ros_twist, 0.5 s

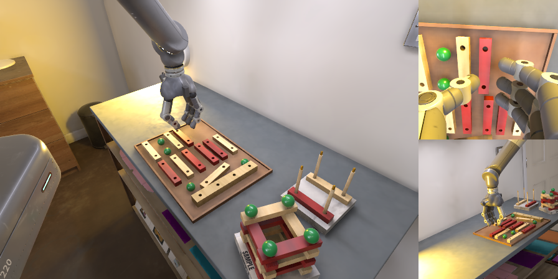R 388 531 80, 0 0 -100, 91 41 0, 24, tips 0 -25 176, 30 23 178, 0 23 178, -30 23 178. Base. Camera 366 -195 531, 12 79 -60, 98 -20 -6

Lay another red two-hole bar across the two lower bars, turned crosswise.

twist: {linear: {x: -0.003, y: 0.002, z: -0.038}, angular: {x: 0.00, y: 0.00, z: 0.00}}
gripper: {position: 0.024}
thumb: {thumb_x: 0.000, thumb_y: 0.000, thumb_z: 0.000}
index: {index_x: 0.000, index_y: 0.000, index_z: 0.000}
middle: {middle_x: 0.000, middle_y: 0.000, middle_z: 0.000}
ring: {ring_x: 0.000, ring_y: 0.000, ring_z: 0.000}
cmd_vel: {linear: {x: 0.000, y: 0.000}, angular: {z: 0.000}}
